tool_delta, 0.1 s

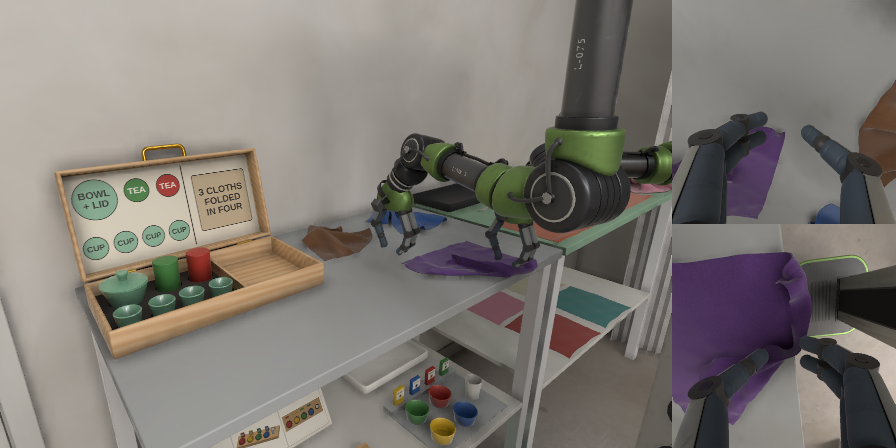R 394 395 905, 0 100 -1, 59 0 -81, 34, tips 0 -26 146, 12 25 146, -12 25 147. L 131 373 938, 0 100 0, -72 0 70, 37, tips 0 28 146, 12 -26 147, -12 -26 147. Base. Camera 1290, 0 32 95, 100 1 0

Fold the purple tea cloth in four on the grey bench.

R502497476501500501499t500500500i500501500m500500500 L495497502500500502491t500496499i500504499m500503499 B500500500
